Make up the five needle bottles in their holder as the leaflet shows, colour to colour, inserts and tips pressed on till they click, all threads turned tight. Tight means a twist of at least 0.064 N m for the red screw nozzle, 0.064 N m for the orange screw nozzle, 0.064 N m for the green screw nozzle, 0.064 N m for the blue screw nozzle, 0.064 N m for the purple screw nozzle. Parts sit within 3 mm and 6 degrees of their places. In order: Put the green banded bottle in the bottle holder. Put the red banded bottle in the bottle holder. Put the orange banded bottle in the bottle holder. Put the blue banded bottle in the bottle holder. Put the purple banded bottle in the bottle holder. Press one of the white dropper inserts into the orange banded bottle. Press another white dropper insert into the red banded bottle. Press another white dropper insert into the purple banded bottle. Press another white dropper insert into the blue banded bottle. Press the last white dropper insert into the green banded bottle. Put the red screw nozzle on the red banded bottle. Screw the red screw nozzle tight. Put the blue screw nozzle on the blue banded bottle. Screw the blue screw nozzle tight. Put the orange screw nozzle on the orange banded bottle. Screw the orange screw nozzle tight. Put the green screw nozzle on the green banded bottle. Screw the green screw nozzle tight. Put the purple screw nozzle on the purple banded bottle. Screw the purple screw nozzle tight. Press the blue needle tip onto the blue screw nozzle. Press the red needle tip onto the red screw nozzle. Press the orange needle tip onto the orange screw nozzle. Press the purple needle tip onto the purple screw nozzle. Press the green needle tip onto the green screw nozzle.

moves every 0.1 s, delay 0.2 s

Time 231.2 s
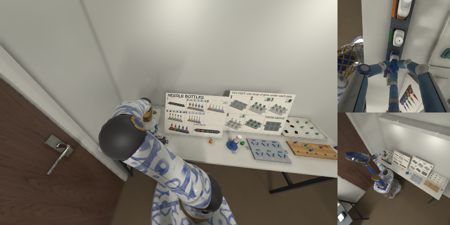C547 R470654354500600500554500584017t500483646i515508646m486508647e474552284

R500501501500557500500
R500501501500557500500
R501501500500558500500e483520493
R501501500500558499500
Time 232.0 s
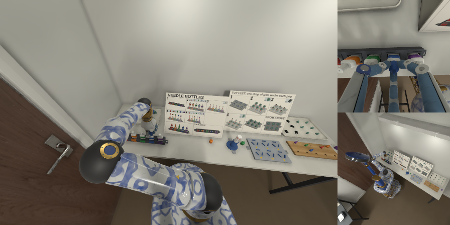C547 R470655354500600500571500430017t500484646i515509646m486508646e459569278

R501501500500553500500
R500501500500533499500
R500501500500512500500i489500497m506491497
R500500500500502500500
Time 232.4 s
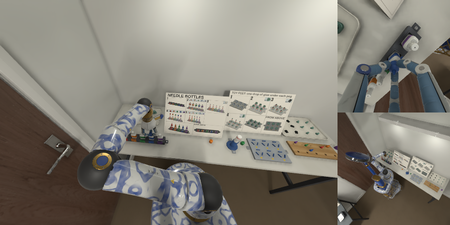C547 R469655354499600500494500400017t500484646i516506646m488510646e454577276

Ri488502496m505490497
R500501500500497500500
R501501500500484500500m505489496
R501500500500472500500t500504498i492499497m505493497
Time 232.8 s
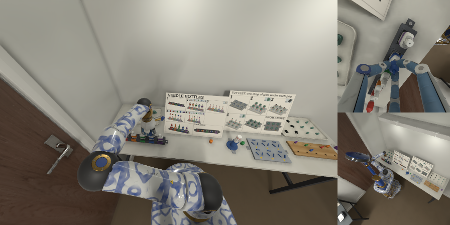C547 R469655354500600500484500401017t500484646i516506646m488511647e453578276

R500500500500479500500t500501499i498499499m502498499
Rt500499500i502498500m502502500
R500501501500499500500i503499501m501503500
Rt500499500i502500500m500502500
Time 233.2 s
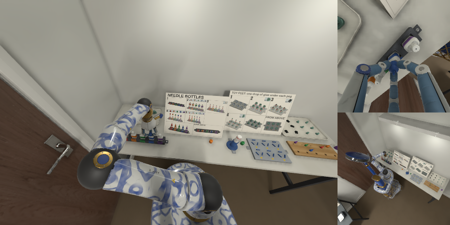C547 R469655354500600500512500401018t500483646i514508646m485509647e455575276

R500500500t500498500i502501500m499502500
Rt500496500i504502500m497502500
Rt500497500i503502500m497502499
Ri502502500m496501499
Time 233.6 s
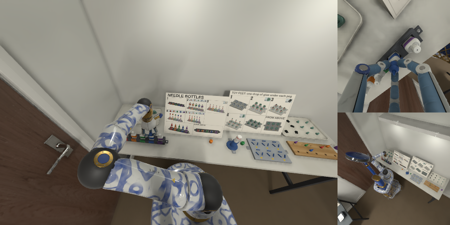C547 R469655354500600500513500401021t500482646i518508647m486512647e455575276

Rt500499501i500502500m497500500
Rt500499501m497499500
hold
Rt500499500i500501500m499499500
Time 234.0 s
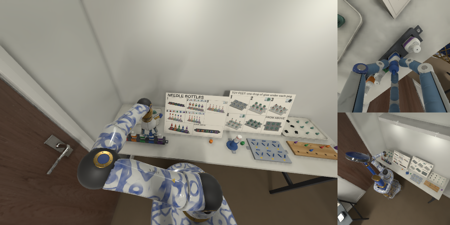C547 R469655354500600500513500401028t500478646i520510647m482513647e455575276

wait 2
R500491500t500497500i502502500m498501500e500499498
R501482500500499500500e502495497
R506477498500494500500i502501500m498501500e506488496
R514477497500487500500
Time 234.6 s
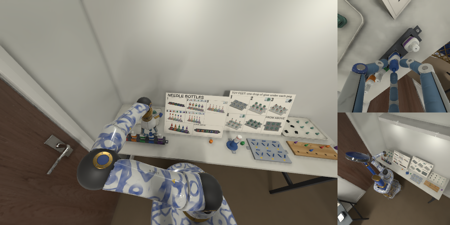C547 R470652354500600500513500401032t500476647i521512647m480512647e455575276

R528488496500479500500
R542499496500472500500
R549504497500468500500
R552505498500467499500
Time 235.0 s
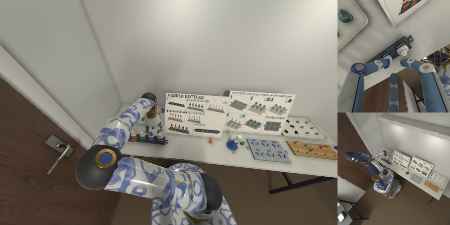C547 R479646353499600501537501407035t500474647i522513647m478513647e459568275

R552506498500467499500
R552506498500466499500
R552505499500466499500e527480523
R552506499500467499500e530482524
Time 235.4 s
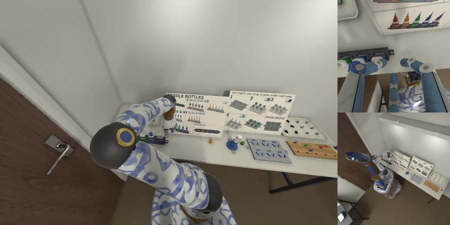C547 R502648351499600500578501437035t500474647i522513647m478513647e470556282

R552506499500467499500
R552506499500467499500
R552507499500467499500
R552507499500466499500
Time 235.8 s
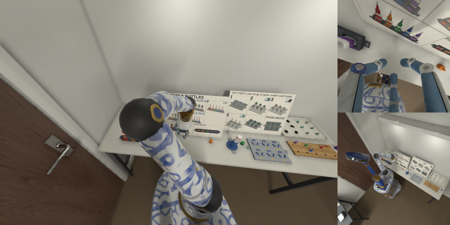C547 R525651351499600500599501484035t500474647i522513647m478513647e484547293

R552507500500466499500
R551508500500467500500
R550509501500467500500
R549509501500468500500e532505524
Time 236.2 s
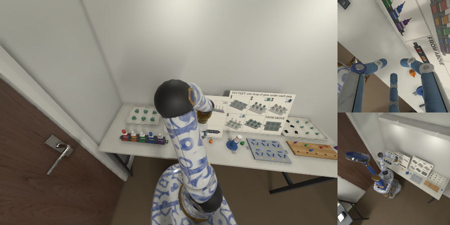C547 R548655350499600500593500536035t500474647i522513647m478513647e502542303

R544510501500471500500
R537511501501475500500
R526511500501481500500
R516510500501487499500
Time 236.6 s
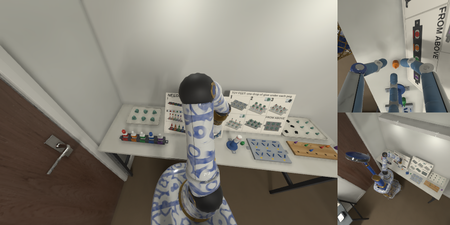C547 R568659351499600500567501574035t500474647i522513647m478513647e518543314

R508506500500493499500
R502502500
hold
hold
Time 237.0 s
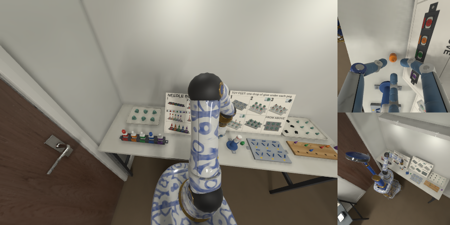C547 R575663351500600500553500584035t500474647i522513647m478513647e525546318

R498506499501496500500
R497513498501493500500
R497517498500495500500
R499518499
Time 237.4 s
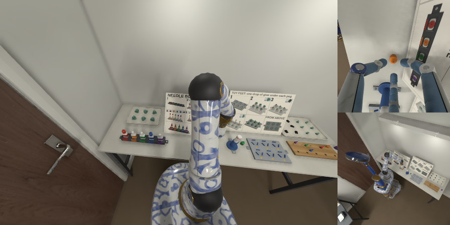C547 R574666350500600501549500587035t500474647i522513647m478513647e526546319

R500516500
R500512499
hold
R500501500
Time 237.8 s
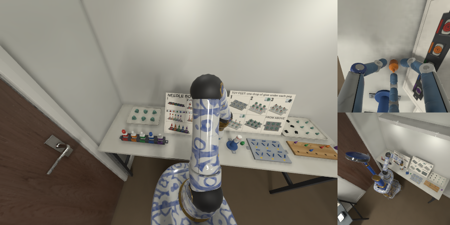C547 R574672350500600500547500588035t500474647i522513647m478513647e528549323

hold
Rt500505500i495497500m504497500
hold
Rt500505500m504497500
Rt500505500i495497500m505497500
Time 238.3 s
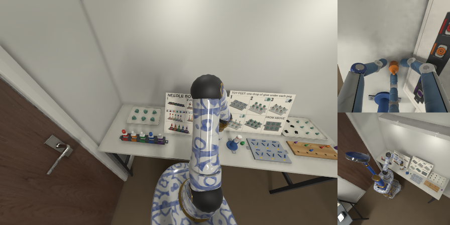C547 R574673350500600500547500588034t500475647i521512647m479512647e528549323

Rt500505500i495497500m505498500
Rt500505500i495497500m505498500
Rt500505500i497499500m503499500
Rt500503498i495497497m504497497
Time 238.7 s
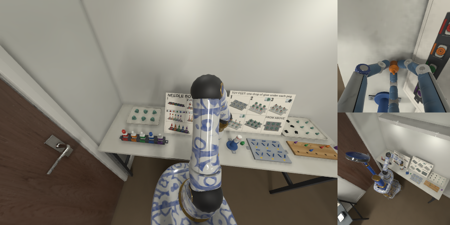C547 R574673350500600500547500588020t500482647i515509647m484509647e528549323

Rt500506497i491495495m509495495
Rt500506496i491494494
Ri492495496
hold
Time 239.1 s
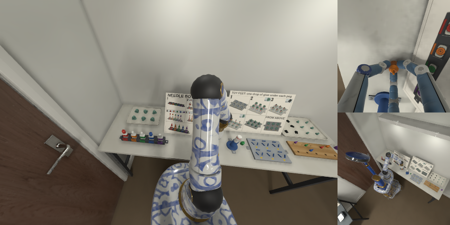C547 R574673350500600500547500588017t500484647i514508647m485508646e528549323

hold
R498495500500496500500
R493489500500490500500
R482485500500480500500
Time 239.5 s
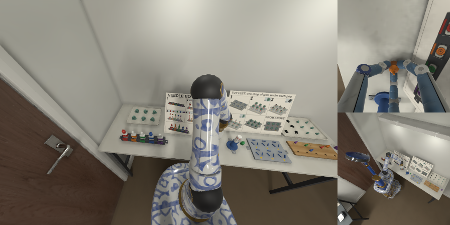C547 R574673350500600500547500588017t500484646i514508647m485508646e528549323

R471483501500470500500
R460482502500462500500e485483474
R453482502500456500500e485484471
R450484502499454501500
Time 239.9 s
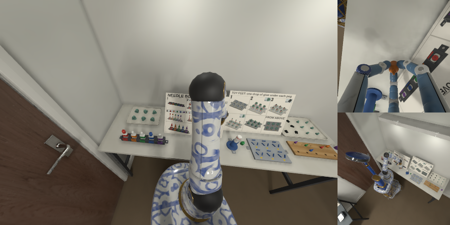C547 R564666351500600501512499599017t500484646i514508647m485508646e525544316

R450485502499454501500
R450485503500454501500
R450485503500454501500
R449486503500454500500
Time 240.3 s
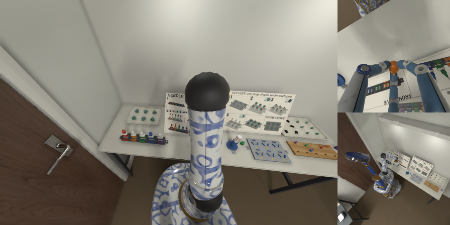C547 R541659352500600501444500583017t500484646i514508647m485508646e520537303

R449487504500454500500
R450487503499454501500
R450486503499454501500
R449486504500454501500
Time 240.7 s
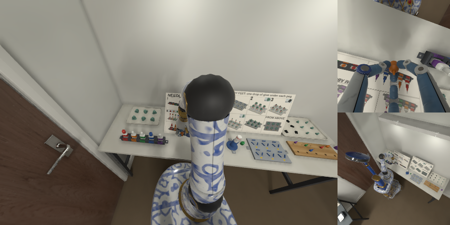C547 R519653354501600501403501525017t500484646i514508647m485508646e518534295

R449487504500455502500e489502499
R450487503499455502500
R450487503499454501500
R450488503500454501500
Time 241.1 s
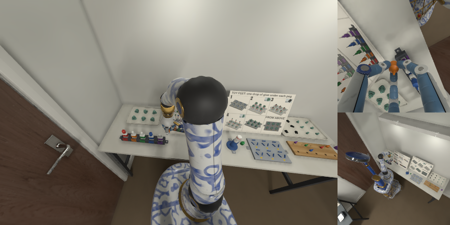C547 R496646355500600500411501455017t500484646i514508647m485508646e515534294

R449489503500454501500
R449491503500454502500
R449493502500454502500
R449496502500454501500e480512513
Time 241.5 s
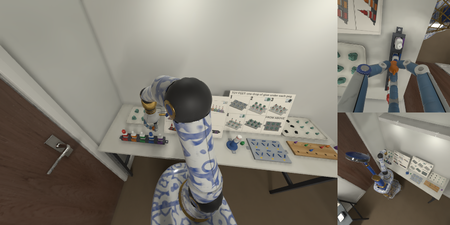C547 R473641357501600500463501407017t500484646i514508647m485508646e509537297

R449500501500454501500t500505498i491496496m508495496e478515514
R452503501500458502500e480515515
R459505501500463502500
R471508500500471502500
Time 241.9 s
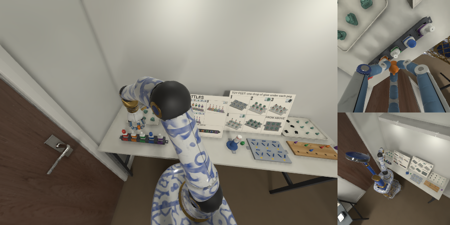C547 R451639358501600500532500405017t500484646i514508647m485508646e500542303

R482509500500481502500
R492506501500490501500
hold
R500500500
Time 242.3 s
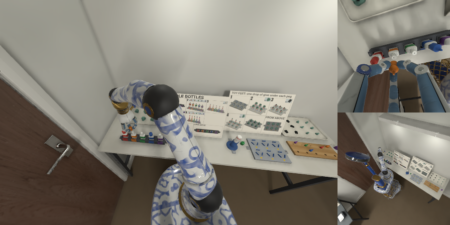C547 R439643358500600500566500425017t500484646i514508647m485508646e494548308

hold
R501501500
R503508501
R504514502
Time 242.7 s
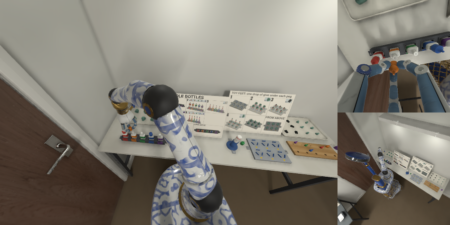C547 R438643358500600500567500425017t500484646i514508647m485508646e494549309

R503516501e503505509
R501515500e505505511
R501512500i492495496e503504509
R500508500e502503506
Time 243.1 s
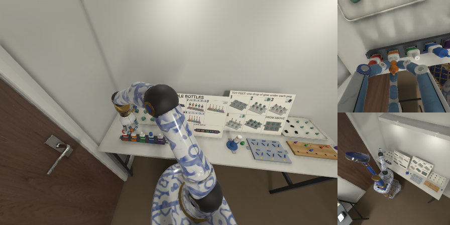C547 R440649359500600500567500425017t500484646i514508647m485508646e494550311

R500505500e503502505
R500504500500504500500e502502503
R500502499500523500500
R500502499500544499500
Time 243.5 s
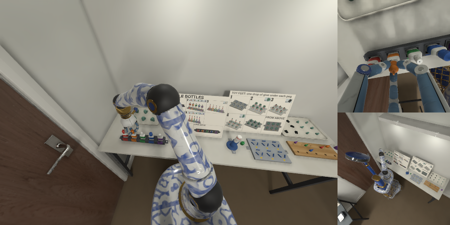C547 R440653359500600500566500425017t500484646i514508647m485508646e495552315

R500502500500553499500
R500502500500554499500
R500502499500555499500
R500502499500555499500
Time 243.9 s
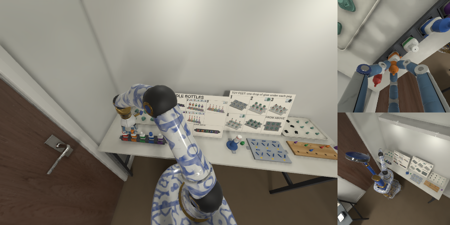C547 R439653359499600501507501400017t500484646i514508646m485508646e493551312

R500502499499555499500
R500502499499555499500
R500502500500555499500e487501488
R500502500500555499500
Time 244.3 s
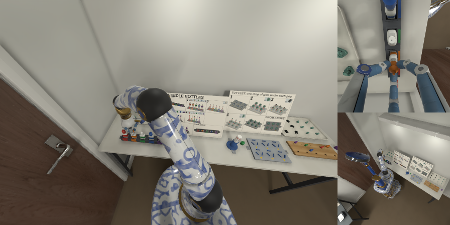C547 R439653358499600500430500428017t500484646i514508646m485508646e489551308

R500502499500555499500
R500502500500554499500
R500502500499554499500
R500502500499555499500
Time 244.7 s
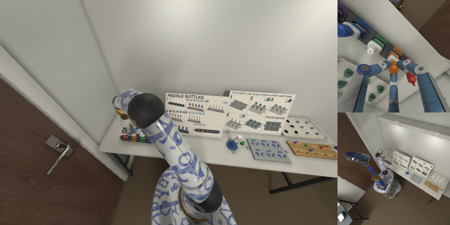C547 R439653358499600501400499504017t500484646i514508646m486508646e485551304

R500502500500555499500e486505488
R499502500500555499500
R499502500500555499500
R500503500500554499500
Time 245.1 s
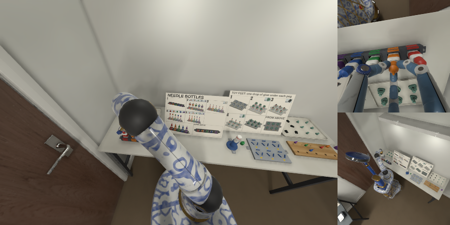C547 R439653358500600500436500577017t500484646i514508646m486508646e480553300

R500502499500554499500
R500502500500555499500
R500503500501555500500e486508488
R500502500501555500500
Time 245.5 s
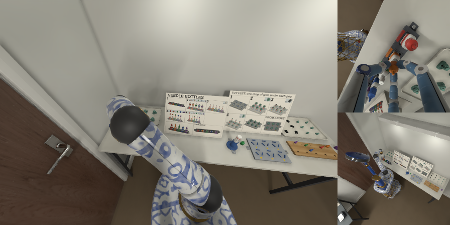C547 R439653358500600500514500599017t500484646i514508646m486508646e475555296

R499502500500555499500
R500503500500554499500
R500503500500554500500
R500502500500555500500e487512489
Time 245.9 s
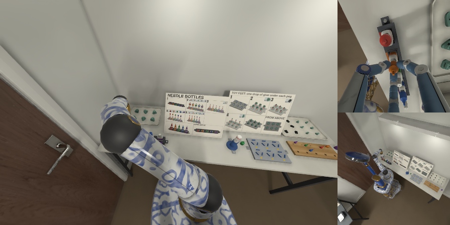C547 R439653358500600500583500556017t500484646i514508646m486508646e470558291

R500502500500555499500
R499503499500555499500
R500503500500555499500e486515490
R500502500500555500500e485518489
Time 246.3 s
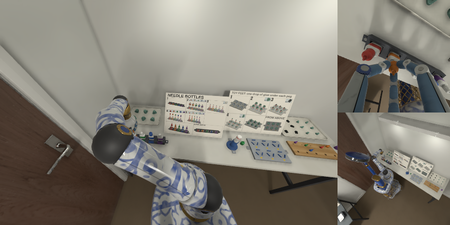C547 R439653358500600500597500476017t500484646i514508646m486508646e465563287

R499503499500555500500
R500503499500551499500t500504498i493497497m505496497
R500502500500531499500t500501499i498499499m502499499
R499502500500511500500t500499500i501500500m500501500
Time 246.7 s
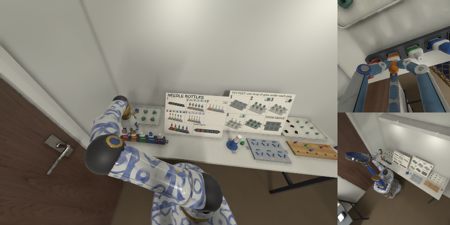C547 R439653358499600501547501412017t500484646i514508646m486508646e459569283

Rt500499500i501501500m499501500
Rt500498500i501501500m498501500
Rt500498500i502501500m498501500
Rt500497500i503502500m497501500
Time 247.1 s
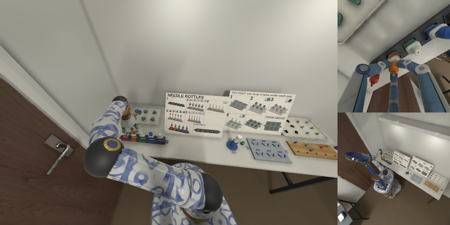C547 R439653358500600500530500405020t500482646i516508647m484509646e458571282

Ri503502500m498501500
hold
Rt500499500
hold
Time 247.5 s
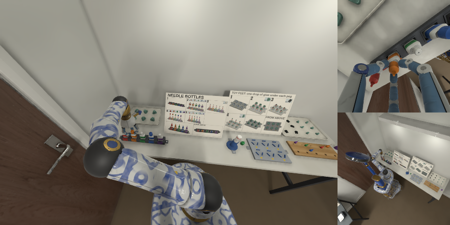C547 R439654358500600500530501405027t500479646i519510647m482510646e458571282

hold
R500500501500476500500m499501500
R500500501500453500500e506491506
R500499501500447501500
R500499500500446501500
R501500500500445500500
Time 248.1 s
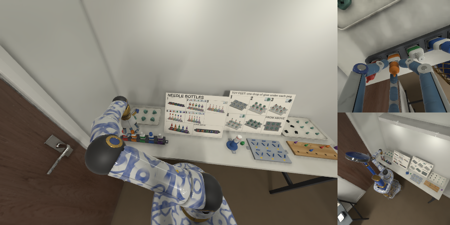C547 R439654358500600501562500421027t500478646i519511647m481511646e459569283

R500500500500445500500e509490507
R500499500500445501500
R500499499499446501500
R501499500500446500500
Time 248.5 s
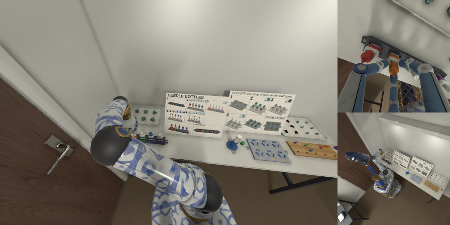C547 R439654358500600501600500505028t500478646i519511647m481511646e465562287

R500500500500445500500
R500499500500445501500e510493509
R500499500499446501500
R500500500499446500500
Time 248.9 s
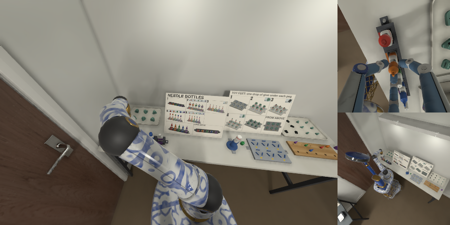C547 R439654358500600501571499571028t500478646i519511647m481511646e469559291

R500500500500445501500
R501499500500445501500
R501499500500446501500
R500500500500446501500e509496509
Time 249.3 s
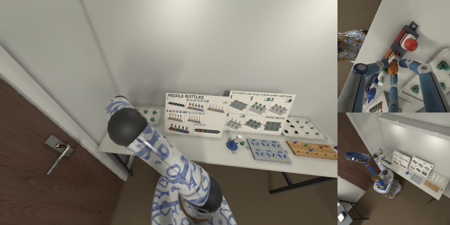C547 R439654358500600501493499600028t500478646i519511647m481511646e475556295

R500499500500446500500
R500499500500446500500
R500500501499446501500
R501500500499446501500
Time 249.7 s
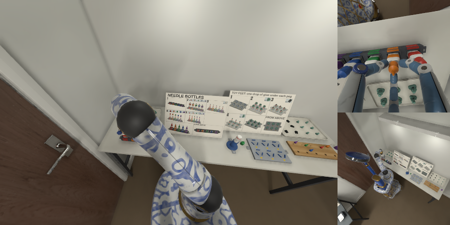C547 R439653358500600501421499561028t500478646i519511647m481511646e479553299

R500499500500445501500e508498508
R500499500500445501500
R500500500500446501500
R501500500500446501500
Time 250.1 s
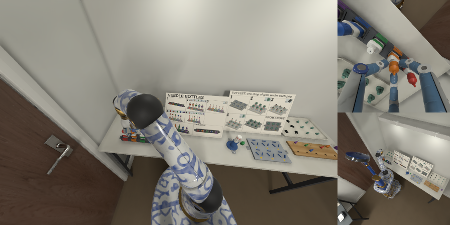C547 R439653358500600500402500482028t500478646i519511647m481511646e484552304

R500499500500446501500
R500499500500446501500
R501500500500445501500e508500507
R500500500500445501500
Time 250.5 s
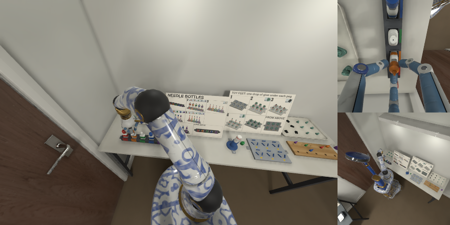C547 R439653359500600500448500414028t500478646i519511647m481511646e489552309

R500499500500446501500
R501499500500446501500
R500499500500450502500t500502500i497499500m501499500
R500499500500469501500t500504500i496498500m503498500e510502510
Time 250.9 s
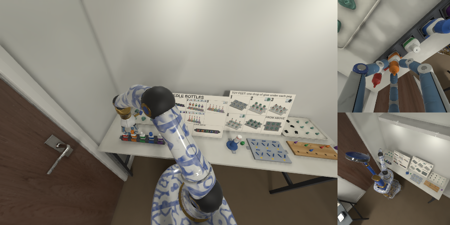C547 R439653359500600500530500405028t500478646i519511647m481511646e493552313

Ri496498500
R500500500t500504500i496497500m504498500
Rt500504500i496497500m504498500
Rt500504500i495497500m504498500
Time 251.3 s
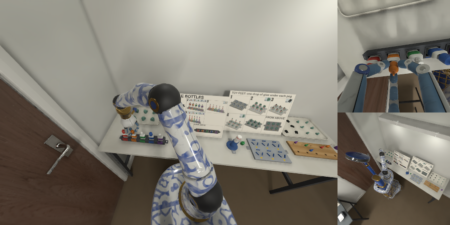C547 R439653359500600500571500430021t500482646i515509647m483510646e496553316

Rt500502499i496498498m503498499
Rt500505497i492496495m507496496
Ri491495494m508495495
Ri492496495
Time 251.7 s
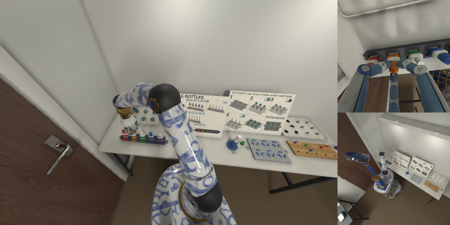C547 R439653359500600500571500430018t500483647i514508647m484509647e496553316

Ri493496496
hold
hold
R500500500500523500500e502500502
R500500500500546499500
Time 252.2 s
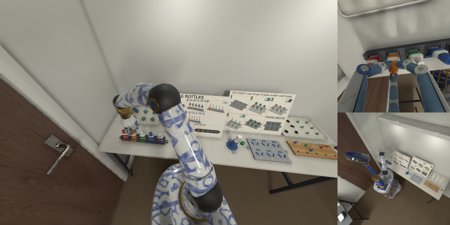C547 R439653359500600500571500430017t500483646i513508646m485508646e496553316

R500500500500554499500
R500500499500555499500
R500500500500555499500
R500501500500555499500
